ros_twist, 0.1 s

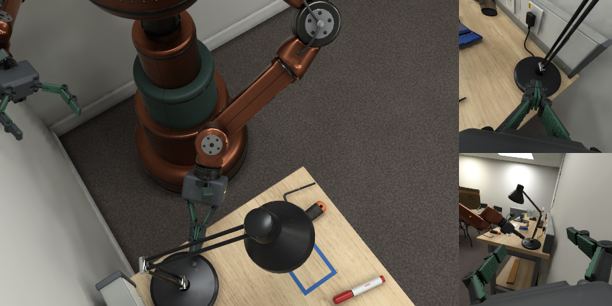R 530 -69 1173, 59 80 -7, 75 -51 42, 138. L 697 287 975, 77 -4 -63, -5 -100 1, 0. Camera 961 486 2136, -41 -13 -90, -20 98 -5

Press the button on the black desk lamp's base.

right_twist: {linear: {x: 0.000, y: 0.000, z: 0.000}, angular: {x: 0.00, y: 0.00, z: 0.00}}
right_gripper: {position: 0.138}
left_twist: {linear: {x: 0.048, y: -0.008, z: -0.033}, angular: {x: 0.00, y: 0.00, z: 0.00}}
left_gripper: {position: 0.000}
